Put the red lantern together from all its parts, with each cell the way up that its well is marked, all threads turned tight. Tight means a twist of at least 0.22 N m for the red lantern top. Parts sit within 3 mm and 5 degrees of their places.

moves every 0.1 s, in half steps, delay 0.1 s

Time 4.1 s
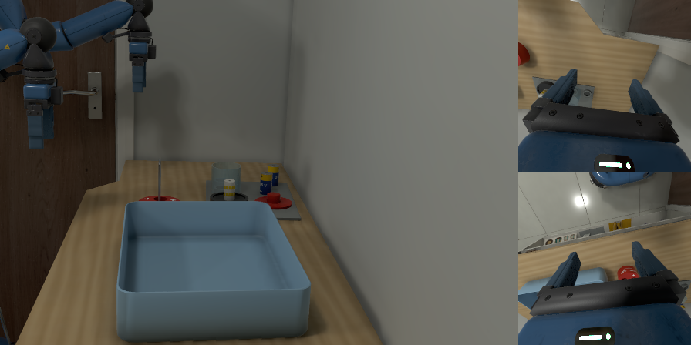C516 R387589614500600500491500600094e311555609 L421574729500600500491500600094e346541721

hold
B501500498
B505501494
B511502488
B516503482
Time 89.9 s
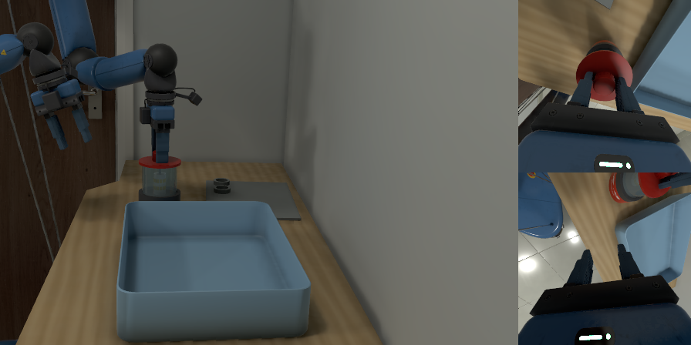C516 R407588610534594501594466497046e311557607 L449602637500600501542500409043e391555690

L499500502500394500500
L500500500500394500500
L500498500500392500500
L500498500500392500500
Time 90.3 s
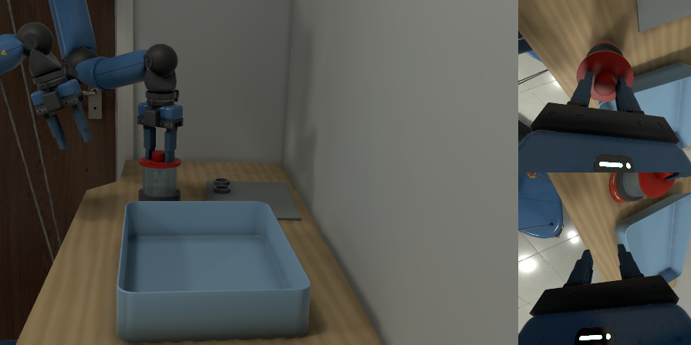C516 R407588610534594501594466497046e311557607 L449602637500600500598500480043e391555690

L500500500500394500500
L500500500500394500500
L500500500500392500500
L500500500500392500500
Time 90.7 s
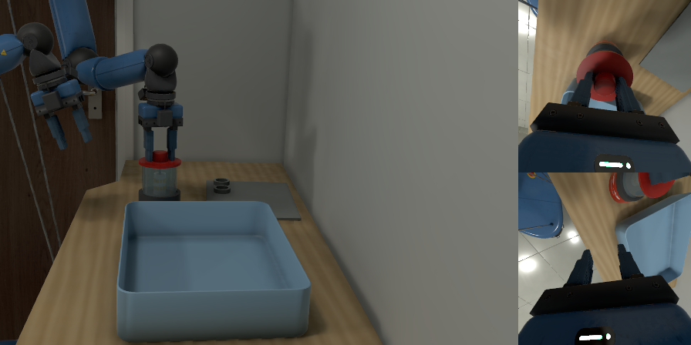C516 R407588610534594501594466497046e311557607 L449602637500600500581500559043e391555690

L500500500500394500500
L500498500500394500500
L500498500500392500500
L500500500500392500500
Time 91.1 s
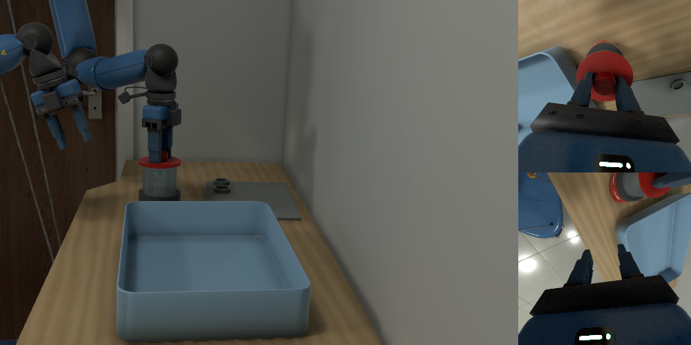C516 R407588610534594501594466497046e311557607 L449602637500600500512500599043e391555690

L500500500500394500500
L500500500500394500500
L500500500500392500500
L500500500500392500500
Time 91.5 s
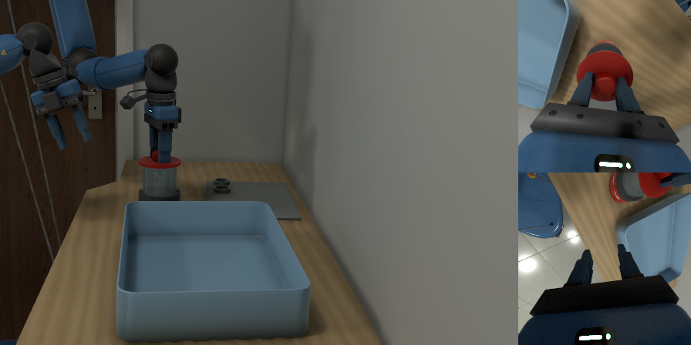C516 R407588610534594501594466497046e311557607 L449602637500600500443500582043e391555690

L500500500500394500500
L500498500500394500500
L497498501501400498479
L497500501501438498500
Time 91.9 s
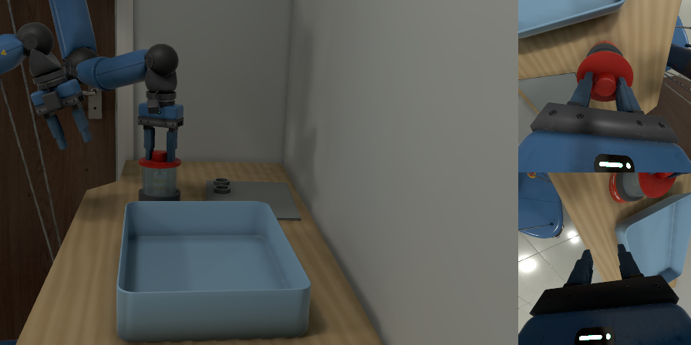C516 R407588610534594501594466497046e311557607 L449601637500600500400500504043e391555690

L500500500
L500500500500498500500
hold
L500500500
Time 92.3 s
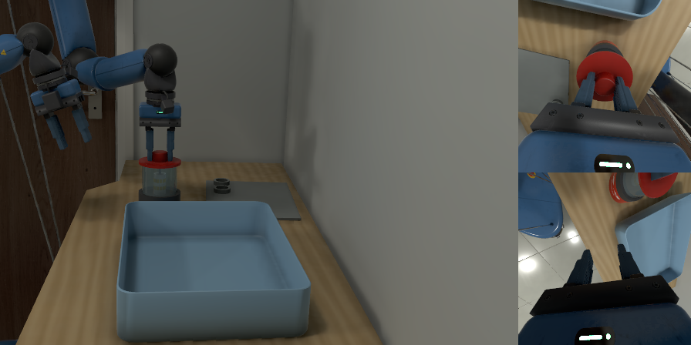C516 R407588610534594501594466497046e311557607 L449602637500600500401500486036e391555690

hold
hold
L500500500500544500500
L500502500500588500500
L500502500500600500500
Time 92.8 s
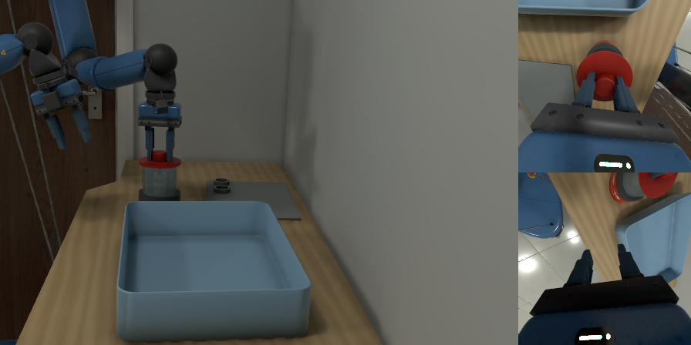C516 R407588610534594501594466497046e311557607 L449602637500600500400500510035e391555690

L500502500500602500500
L500502500500602500500
L500502500500602500500
L500502500500602500500
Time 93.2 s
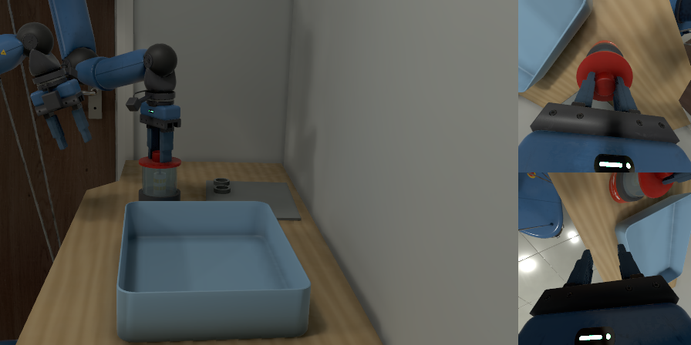C516 R407588610534594501594466497046e311557607 L449602637500600500437500577035e391555690

L500502500500602500500
L500502500500602500500
L500502500500602500500
L500502500500602500500
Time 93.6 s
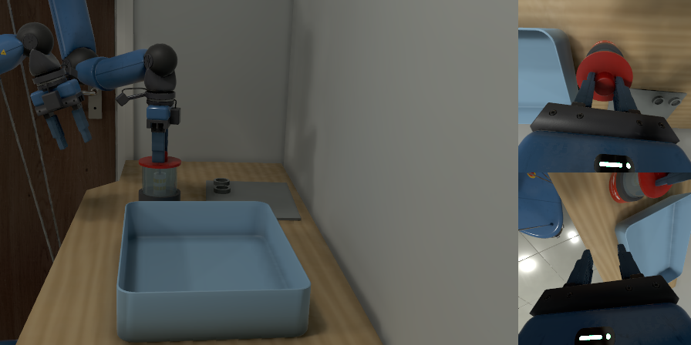C516 R407588610534594501594466497046e311557607 L449602637500600500520500598035e391555690

L500502500500602500500
L500502500502602501500
L500502500502600501500
L501506498500586500500
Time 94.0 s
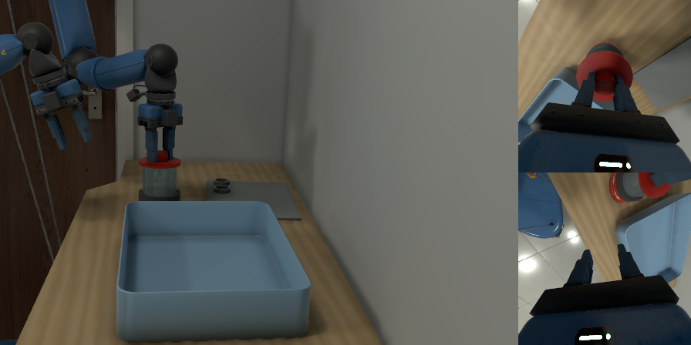C516 R407588610534594501594466497046e311557607 L449602637500600500578500563035e391555690

L501510498500570500500
L500514500500564500500
L500518500500562500500
L500520500500562500500
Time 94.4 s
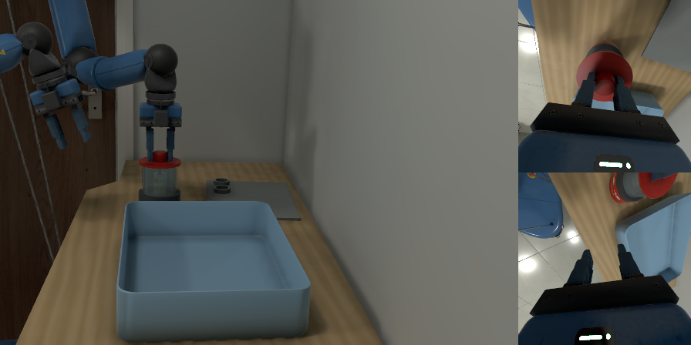C516 R407588610534594501594466497046e311557607 L449602637500600500599500512035e391555690

L500522500500564500500
L500520500502564501500
L500520500502564501500
L500520500500564500500
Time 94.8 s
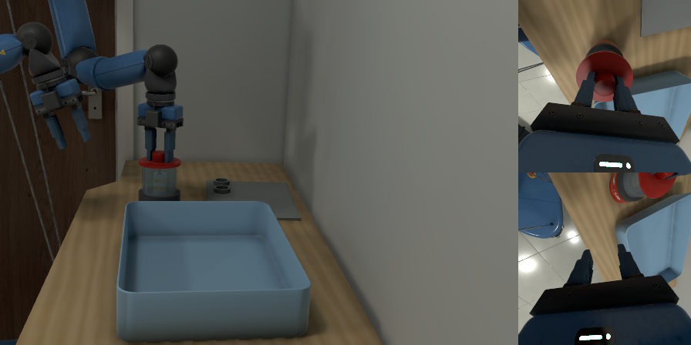C516 R407588610534594501594466497046e311557607 L449602637500600500591500459036e391555690

L500520500502558501500
L500520500502536501500
hold
hold
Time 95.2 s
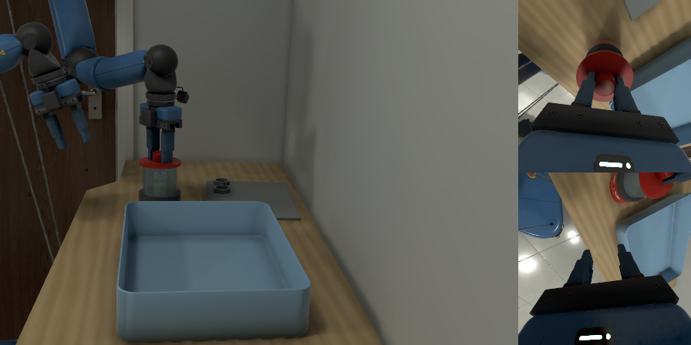C516 R407588610534594501594466497046e311557607 L449602637500600500577500436035e391555690

hold
hold
L499512502
L499504502500504500517
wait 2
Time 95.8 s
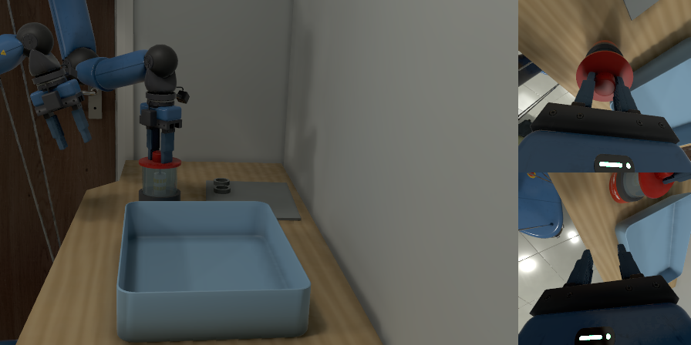C516 R407588610534594501594466497046e311557607 L449602637500600500576500435035e391555690

L499502502
hold
hold
L500500500
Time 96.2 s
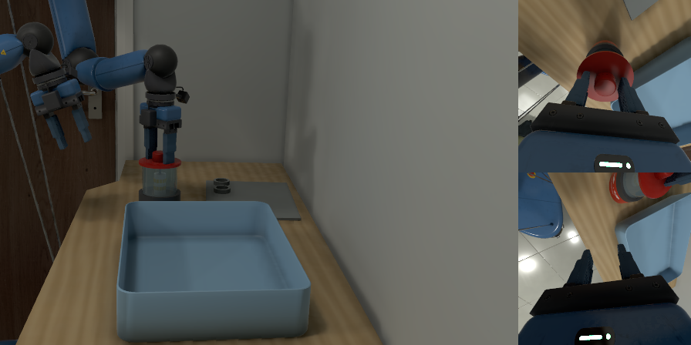C516 R407588610534594501594466497046e311557607 L449602637500600500576500435052e391555690

L500486500
L498466503
L490446508496498495500
L481436517492498490500
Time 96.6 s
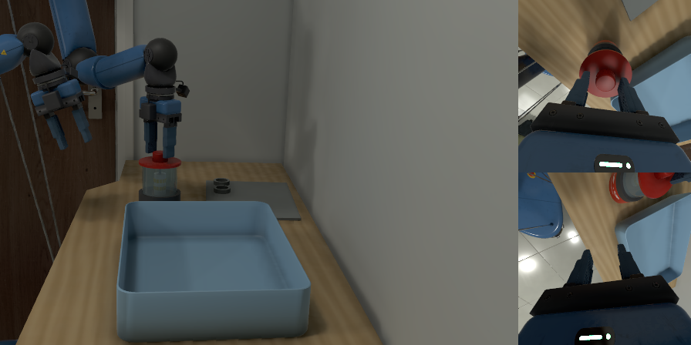C516 R408588610534594501594466497046e311557607 L449597637501600500576499435052e391555690

L470442526490500489500
L465454531492500490500
L471470525493500491500
L480482518496500495500
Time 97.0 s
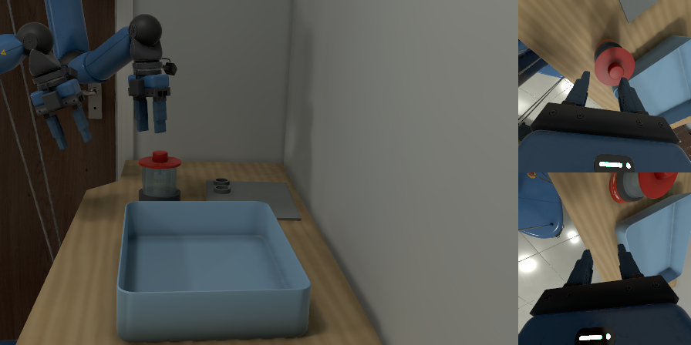C516 R407588610534594501594466497046e311557607 L442585643510599492576487436052e382558698

hold
L499498502
hold
hold
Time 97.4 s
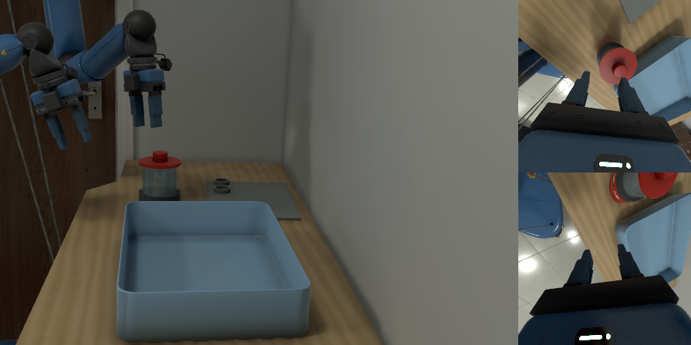C516 R407588610534594501594466497046e311557607 L441583645510599491575487436052e381559699

hold
hold
hold
hold
hold
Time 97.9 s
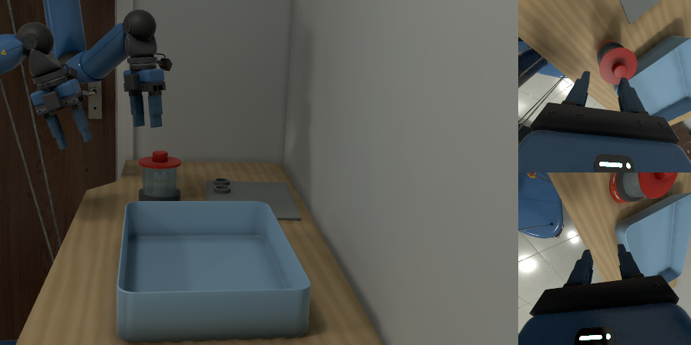C516 R407588610534594501594466497046e311557607 L441583645510599491575487436052e381559699

hold
L500500500
hold
hold
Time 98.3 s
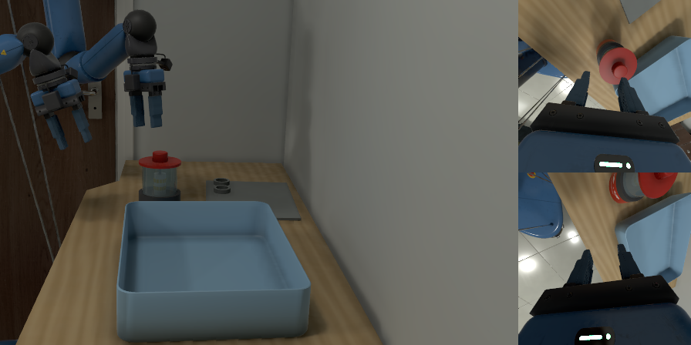C516 R407588610534594501594466497046e311557607 L441584645510599491575487436052e381559699

hold
hold
hold
hold
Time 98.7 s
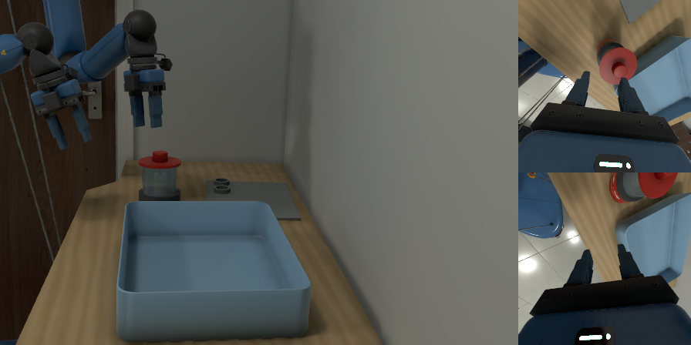C516 R407588610534594501594466497046e311557607 L441584645510599491575487436052e381559699

done
